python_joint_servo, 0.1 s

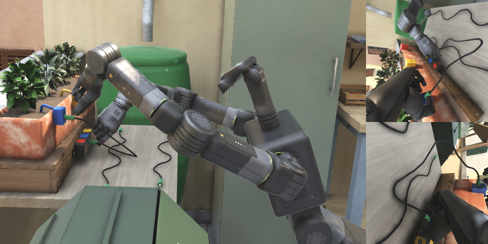R joints 123 27 -77 82 86 -67 -41, 691 -56 48, 58 -17 -79, 10 99 -14, 16, tips 17 25 108, 17 68 108, 7 43 73, -10 41 63, -21 39 59. L joints 140 19 -78 41 110 -85 -76, 720 142 200, 56 10 -82, 4 99 14, 16, tips 17 -26 107, 17 -69 108, 6 -43 74, -10 -40 65, -22 -39 57. Torso joints 71. Base. Camera 424 1451 600, -1 -95 -30, -100 0 4
right.servo_j([2.154, 0.476, -1.344, 1.437, 1.500, -1.171, -0.718])
right.gripper.move(0.016)
right.move_thumb(0.017, 0.025, 0.108)
right.move_index(0.017, 0.068, 0.108)
right.move_middle(0.007, 0.043, 0.073)
right.move_ring(-0.010, 0.041, 0.063)
right.move_little(-0.021, 0.039, 0.059)
left.servo_j([2.450, 0.337, -1.366, 0.712, 1.914, -1.484, -1.332])
left.gripper.move(0.016)
left.move_thumb(0.017, -0.026, 0.107)
left.move_index(0.017, -0.069, 0.108)
left.move_middle(0.006, -0.043, 0.074)
left.move_ring(-0.010, -0.040, 0.065)
left.move_little(-0.022, -0.039, 0.057)
torso.move(0.071)
base.move(0.000, 0.000, 0.000)

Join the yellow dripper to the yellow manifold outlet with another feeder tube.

right.servo_j([2.208, 0.492, -1.340, 1.483, 1.473, -1.222, -0.600])
right.gripper.move(0.014)
right.move_thumb(0.017, 0.027, 0.107)
right.move_index(0.017, 0.067, 0.108)
right.move_middle(0.007, 0.043, 0.074)
right.move_ring(-0.010, 0.041, 0.065)
right.move_little(-0.021, 0.039, 0.060)
left.servo_j([2.499, 0.374, -1.383, 0.821, 1.862, -1.459, -1.158])
left.gripper.move(0.014)
left.move_index(0.016, -0.067, 0.108)
left.move_ring(-0.010, -0.040, 0.066)
left.move_little(-0.021, -0.040, 0.058)
